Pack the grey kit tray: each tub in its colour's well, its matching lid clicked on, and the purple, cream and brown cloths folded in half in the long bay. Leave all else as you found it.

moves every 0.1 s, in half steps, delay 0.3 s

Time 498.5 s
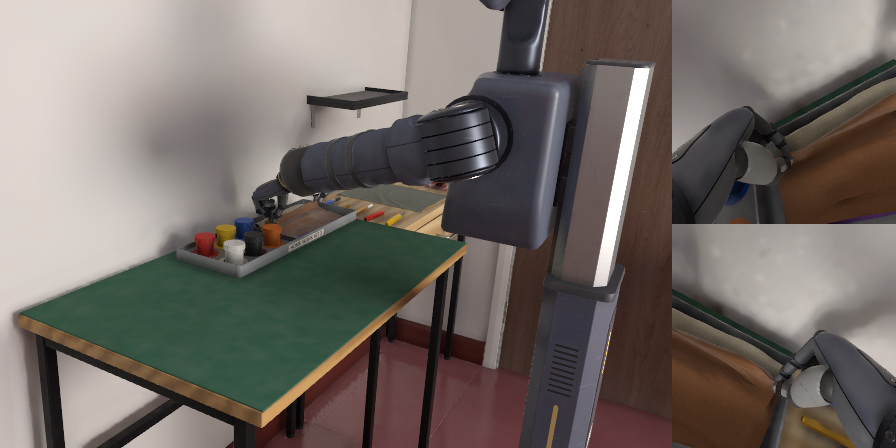C518 R492626689477597490414485549000t515541625i517551626m507545563r490543556l478542551e598562661 L464628641502597522586510450000t515455622i518444624m507455563r490457556l478458551e487571538

hold
Lt503480490i502520491
Lt502493496i500509496m500501504r500501502l500501501
Lt501514501i498491501m499501508r500503505l501502505
Lt500526502i497480502m499500508r500501506l501502506
Lt501527502i498478502m500500507r500501504
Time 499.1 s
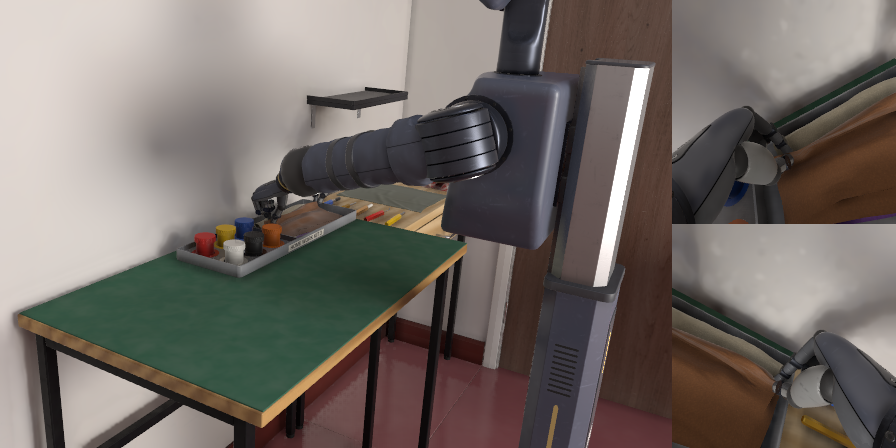C518 R492626689477597490414485550000t515541625i517551626m507545563r490543556l478542551e598562661 L464628641502597522586510450000t515455622i518444624m507455563r490457556l478458551e488571538

Lt500516501i499488501m500501504r500500502
Lt500505500i500497500m500500502r500500502l500500502
Lm500500501r500500502
Lt500499500r500500502l500500502
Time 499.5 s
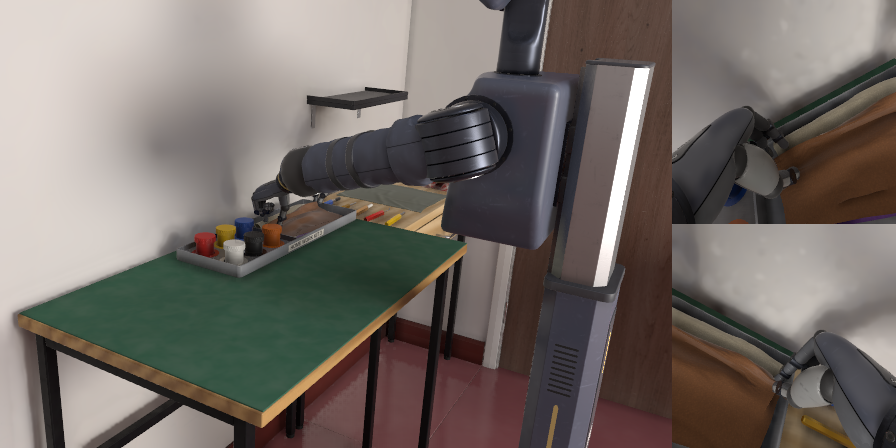C518 R492626689477597490414485550000t515541625i517551626m507545563r490543556l478542551e598562661 L464628641502597522586510450022t515478624i515426626m506456572r490459562l479461557e488571538

Lr500500502
hold
Lr500501501
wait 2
L502498499
L502494499
L499488498
L498484496
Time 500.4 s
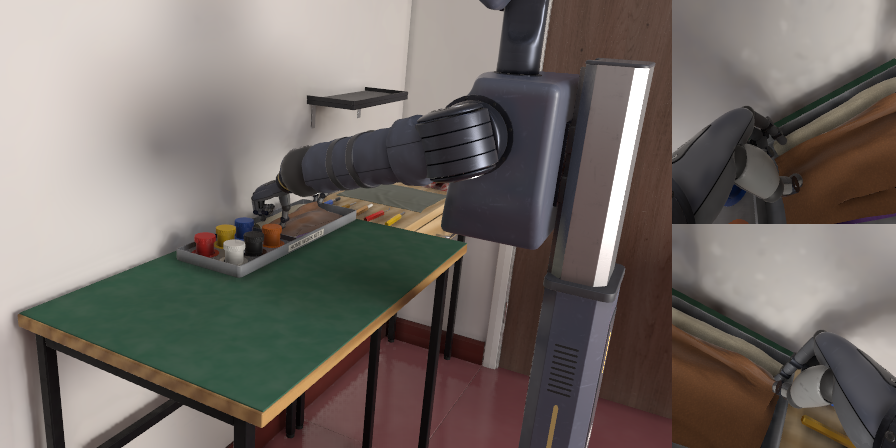C518 R492626689477597490414485550000t515541625i517551626m507545563r490543556l478542551e598562661 L464628641501597522586510450028t515483624i515423626m506456574r490460566l478461559e488571538

L498478496e488484496
L498472496
L498470494
L500474496
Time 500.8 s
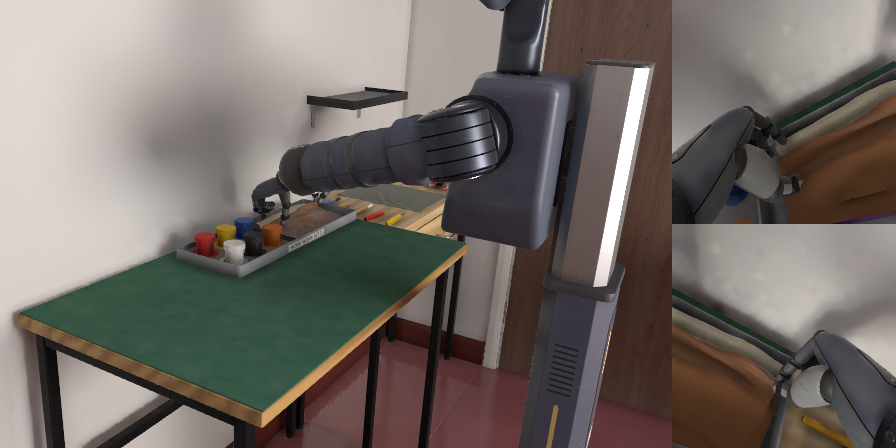C518 R492626689477597490414485550000t515541625i517551626m507545563r490543556l478542551e598562661 L464626641501597522586510450028t515483624i515423626m506456574r490460566l478461559e487570537

L500478496
L498484496
L499490498
L500494500
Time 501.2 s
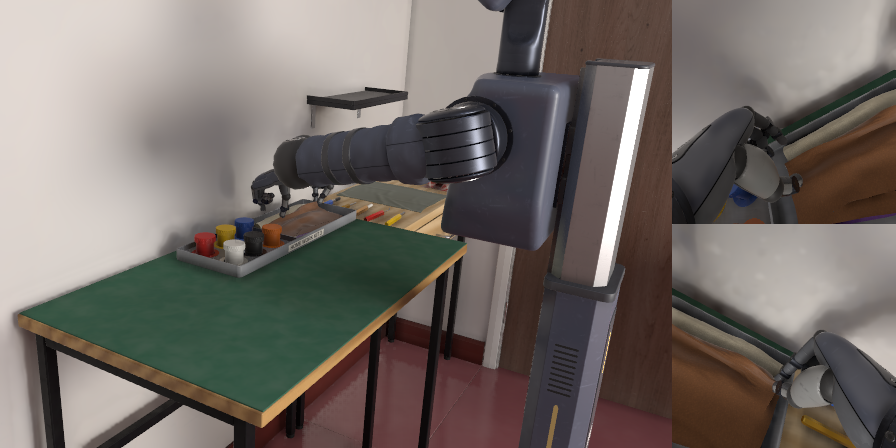C518 R492626689477597490414485550000t515541625i517551626m507545563r490543556l478542551e598563661 L464620640501597522586510450028t515483624i515423626m506456574r490460566l478461559e484567536

hold
hold
L500502500499500498500t500498500i500503500
L499504503t500490500i500511500
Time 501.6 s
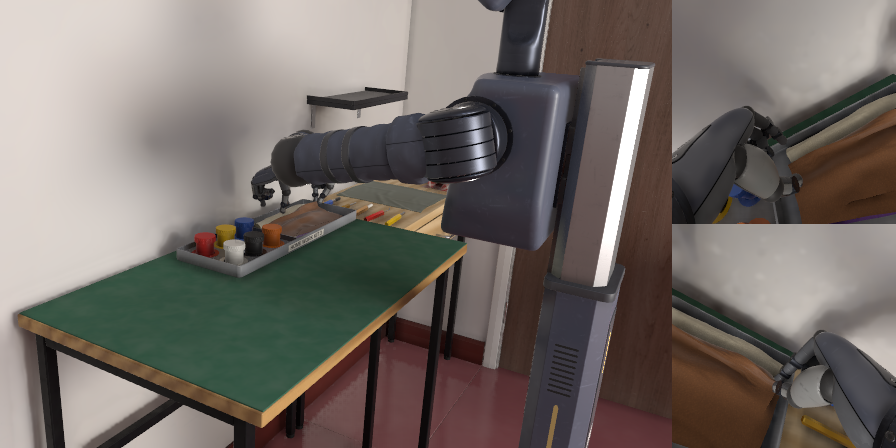C518 R492626689477597490414485550000t515541625i517551626m507545563r490543556l478542551e598563661 L464618640502597522586510450028t515483624i515423626m506456574r490460566l478461559e483566535

L500506504500500496500t500496499i500505499
L498508505500500494500t500487497i501513497m500500498r500499498l500500498
L498510505499500492500t500497500i500505500m499500500r500499500l501500500
L497512508501500491500i500502501m500500501r500500501
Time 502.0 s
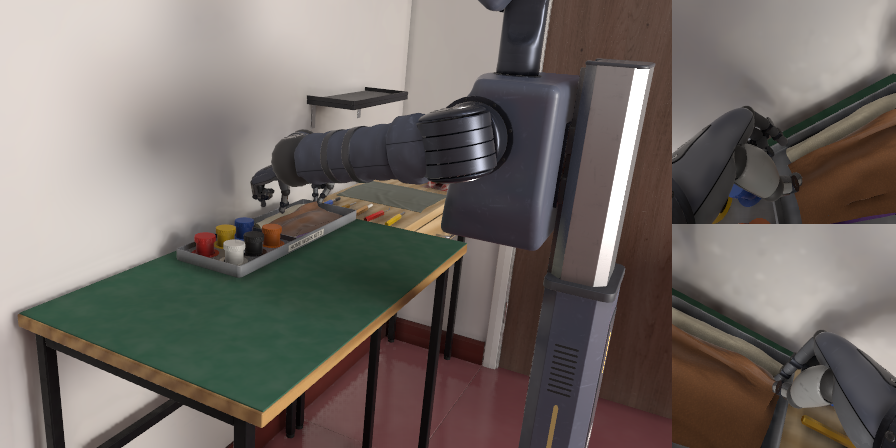C518 R492626689477597490414485550000t515541625i517551626m507545563r490543556l478542551e598563661 L464618640502598522586509450022t515479625i515427626m506456574r490460566l478461559e484566536

L498512510501500491500t500501501i499499501l500500501
L497512508500500489500t500498500i500503499
L497512508500500489500t501488497i502514496m500500498r500500498l500500498
L497514508501500491500t500498500i500502500m499500500r500500499l501500500
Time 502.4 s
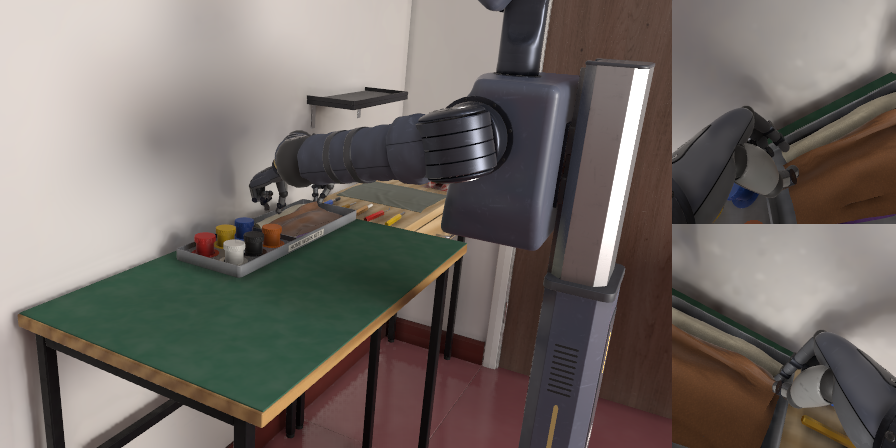C518 R492626689477597490414485550000t515541625i517551626m507545563r490543556l478542551e598563661 L463621642509597522586503450012t515473624i516435625m506457574r490460566l479461559e486567538

L497514508499500492500t501493498i501506498m500500498r500500498l500500499
L499514507500500494500t499505502i498492502m500500501r500500501l500500501
L500518504500500496500
L500520500i499493502
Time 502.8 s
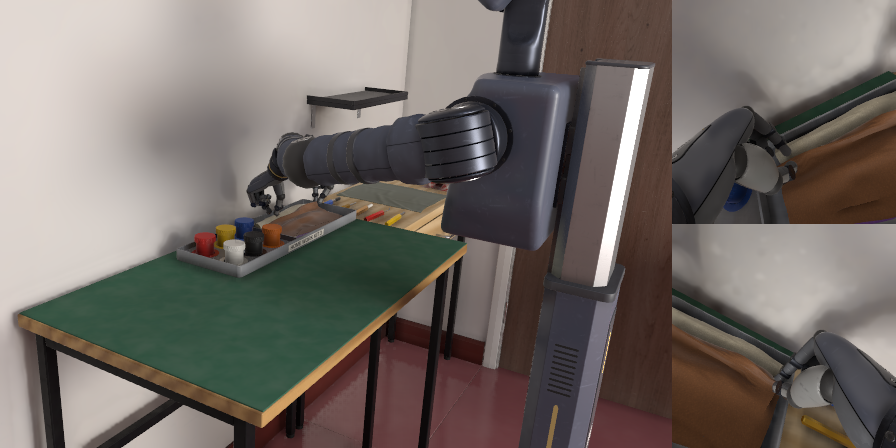C518 R492626689477597490414485550000t515541625i517551626m507545563r490543556l478542551e598563661 L463623643515596521587497450001t516466623i517444623m506457573r490460565l479461558e489567540

L499518498
L499516498
L500512500
L501508502
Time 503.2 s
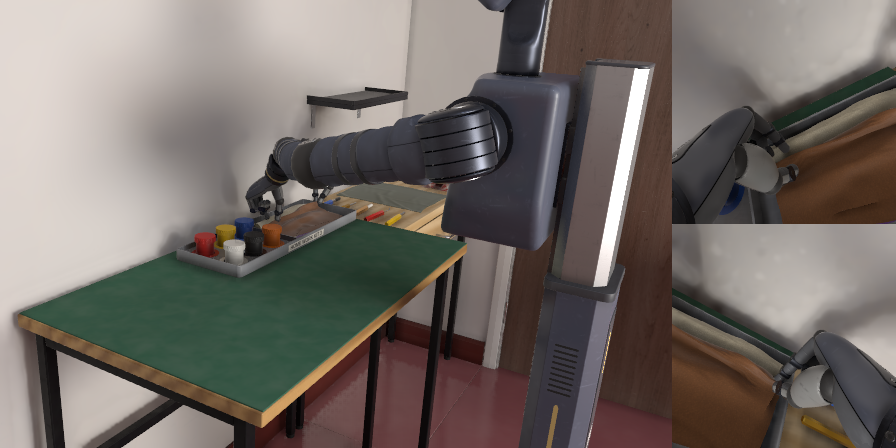C518 R492626689477597490414485550000t515541625i517551626m507545563r490543556l478542551e598563661 L463628644519596521586494450009t515470625i515436625m506456574r490460566l479461559e492569543

L500504500
hold
hold
hold
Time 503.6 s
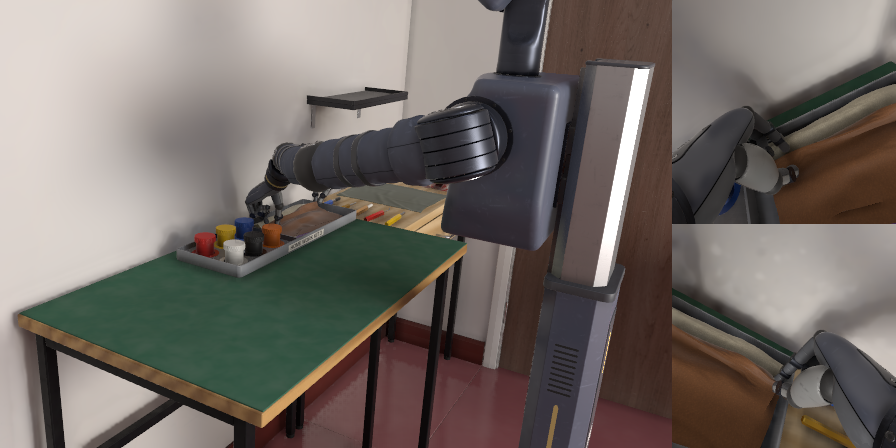C518 R492626689477597490414485550000t515541625i517551626m507545563r490543556l478542551e598563661 L463630644519596521586494450009t515471625i515436626m506456574r490460566l479461559e493570543

hold
L502500499
hold
L503500497
L503500497
